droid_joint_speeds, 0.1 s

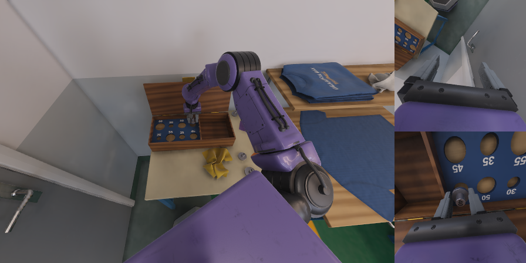R joints 116 11 5 74 -1 -50 40, 586 -295 112, 0 0 -100, 42 91 0, 39. L joints 157 -15 -45 65 78 -135 18, 471 351 616, 0 0 -100, 0 100 0, 94. Torso joints 823. Base. Head -31 54. Camera 113 -38 739, 50 -30 -81, -52 -85 0

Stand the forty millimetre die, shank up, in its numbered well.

[0.00, 0.00, 0.00, -0.01, 0.00, -0.01, 0.00, 0.70, -0.01, 0.01, 0.00, -0.01, 0.00, 0.00, 0.00, 0.00, 0.000, 0.000, 0.000, 0.00, 0.00, 0.00]
